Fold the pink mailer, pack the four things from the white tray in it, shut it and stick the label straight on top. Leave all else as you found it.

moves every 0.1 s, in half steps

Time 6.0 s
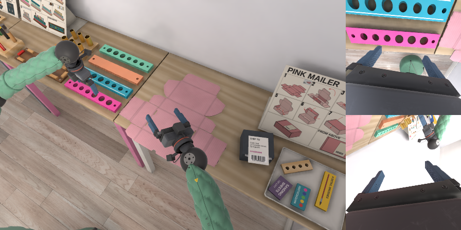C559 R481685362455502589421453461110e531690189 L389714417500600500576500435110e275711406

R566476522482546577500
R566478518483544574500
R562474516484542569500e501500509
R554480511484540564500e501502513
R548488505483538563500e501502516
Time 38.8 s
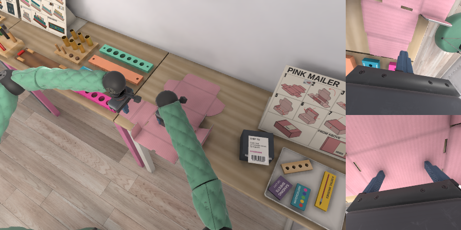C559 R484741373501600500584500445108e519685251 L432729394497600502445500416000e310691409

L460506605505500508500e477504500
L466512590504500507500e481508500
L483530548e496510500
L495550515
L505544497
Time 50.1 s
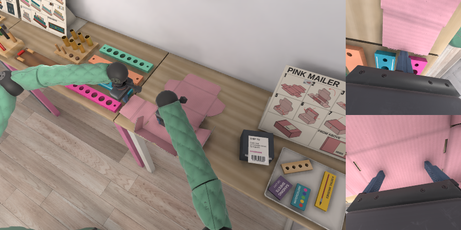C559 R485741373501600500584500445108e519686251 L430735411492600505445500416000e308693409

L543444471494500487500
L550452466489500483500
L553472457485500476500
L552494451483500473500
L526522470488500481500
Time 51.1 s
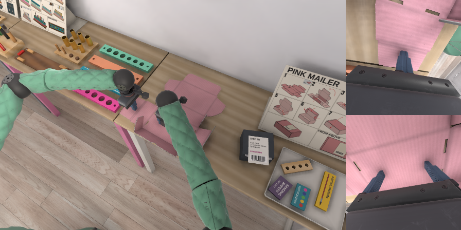C559 R485741373501600500584500445108e519686251 L440740401500600500445500416000e315697409

L511492491
L507480493
L506470494
L509466492
L520460487
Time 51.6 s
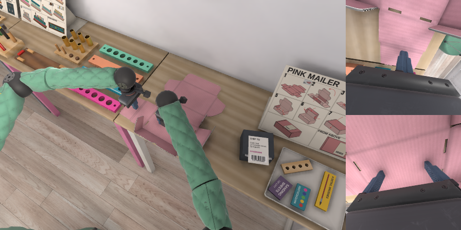C559 R485741373501600500584500445108e519686251 L443734399500600500445500416000e318695409

L531454481e542478495
L540456473
L545464470
L551478465
L546478471
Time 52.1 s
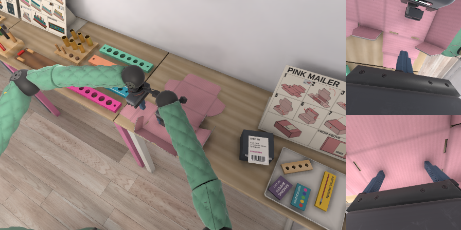C559 R485741373501600500584500445108e519686251 L454725392499600500445499416000e330689407

L499450498
L453418530501500497530e464464503
L444410542498500497500
L468426536497500495500
L532460520494502490500
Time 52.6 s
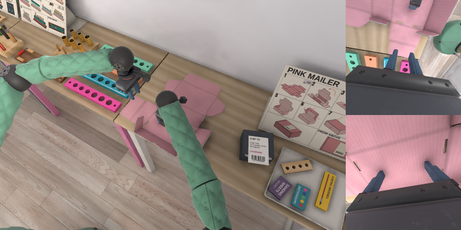C559 R485741373501600501584500445108e519686251 L448707399503600498445500416030e324682407

L587486511492502486540
L599522511493502488540
L580544523494500490540e565530490
L554570537496500493538e548538494
L538580542
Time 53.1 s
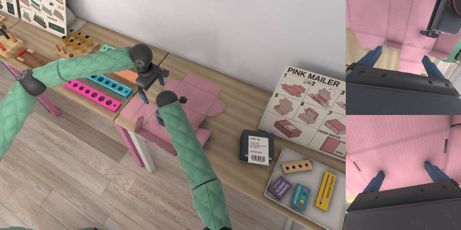C559 R485741373501600500584500445108e519685251 L468717406511599491444499417108e338687405

L518556529502500499500
hold
L499500498
hold
hold
hold
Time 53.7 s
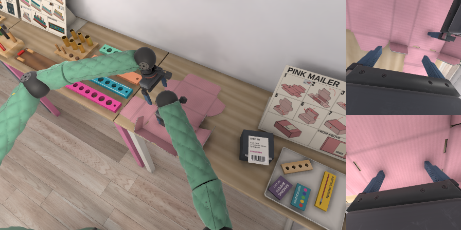C559 R485741373501600500584500445108e519685251 L470722408511599492444500417108e340691404

L499458498500500500460
L492422498500500500460
L468428501501500502460e488470500
L438462506503500505460e462482507
L412484510504500507460e439494512
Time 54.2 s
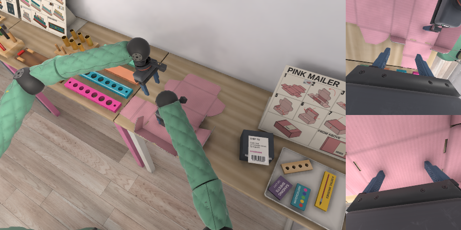C559 R485741373501600500584500445108e519685251 L463710409510599493444500417068e335684405

L400494511504500507460
L396500511504498507460
L399502509505498508468
L400502511504500510500e428502505
L404506508504500510500
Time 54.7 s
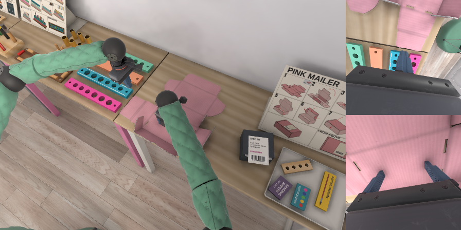C559 R485741373501600500584500445108e519686251 L436710413503600498445500417000e312684409

L425526505
L452550502502500503500
L478574499
L496590498e497540502
L504596495499500503500e508540502
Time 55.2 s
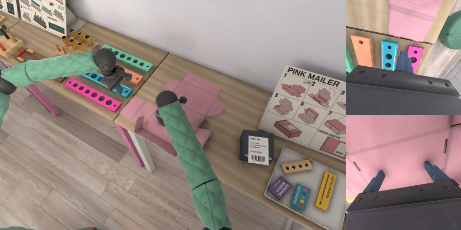C559 R485741373501600500584500445108e519686251 L425725414501600500445500417000e301691409

L504594495e508542502
L508566495505500508500
L510538494511500514500
L512516490
L511502491502500503500
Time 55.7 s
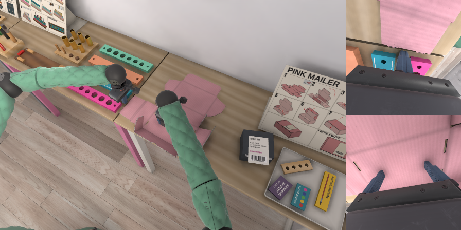C559 R485741373501600500584500445108e519685251 L427741413493600505445500417000e305696409

L511502491
L512502490500500500500
L509502492
hold
hold
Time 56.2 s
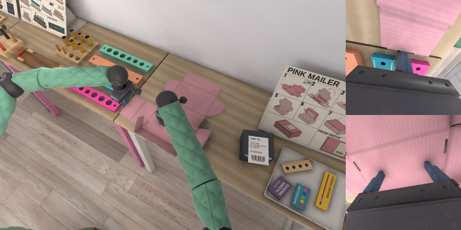C559 R485741373501600500584500445108e519686251 L428741412492600505445500416000e307696409

hold
L507498496
L507488496
L510476494
L517454489
L526440481499500494500
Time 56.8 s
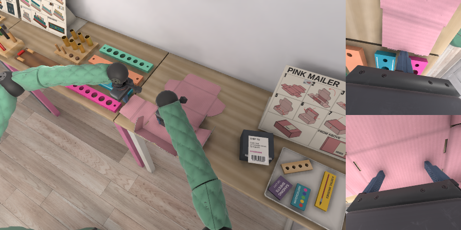C559 R485741373501600500584500445108e519686251 L430735411492600505445500417000e308694409

L543442471493500488500e532486499
L550450466489500483500e528496499
L555472456485500476500e523516500
L552494451483500473500e514530500
L526524470488500481500
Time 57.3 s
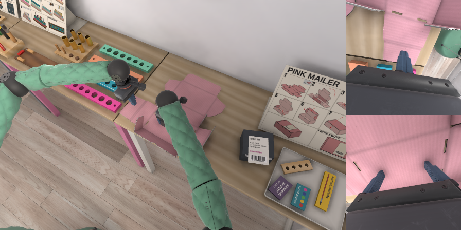C559 R485741373501600500584500445108e519685251 L443728400509599493445500417000e313694409

L500540496496500493500
L484556508506500510500
L482556509514500522500
L496536500512500519500
L507508493
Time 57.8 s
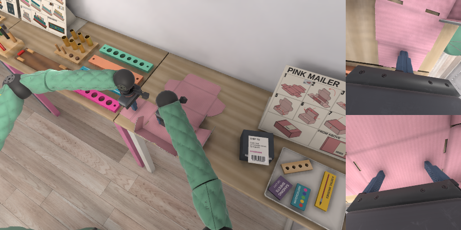C559 R485741373501600500584500445108e519685251 L440740401500600500445499417000e315698409

L509490492
L506482494
Re494516513 L508472495e516486499
L512464493
L519456486
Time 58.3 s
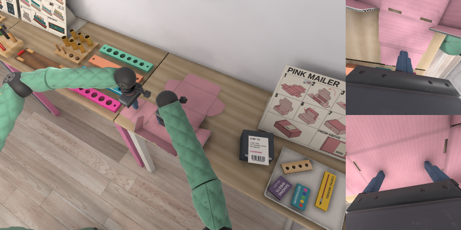C559 R485741373501600500584500445108e519685251 L443734400500600500445500417000e318695409

L528454480
L538458474
L547464470
L554474466
L543480471
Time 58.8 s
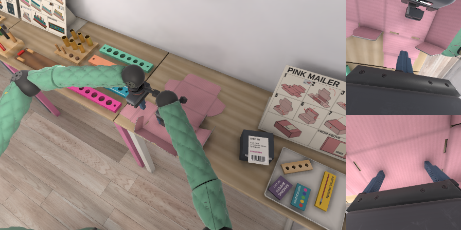C559 R485741373501600500584500445108e519685251 L454725392499600500445499417000e330691407

L499452498e508480497
L454418529502500499530e464466503
L444408542500500496500e455468504
L467426537497500495500e479478501
L531454523494500490500e530492495
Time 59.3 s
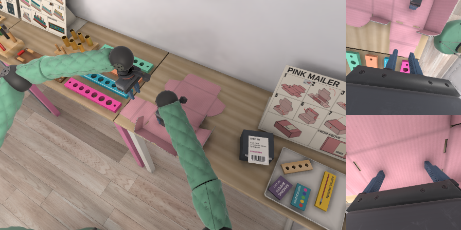C559 R485741373501600501584500445108e519685251 L448707400503600498445500417030e324683407

L586490510492502486540e569510490
L599522511492502486540
L582544522494502490540
L554568537497500495538
L535578542
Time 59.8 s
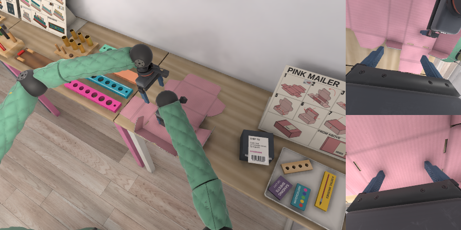C559 R485741373501600500584500445108e519685251 L468717406511599492444499417108e339688405

L518558529
hold
hold
hold
hold
L500500500
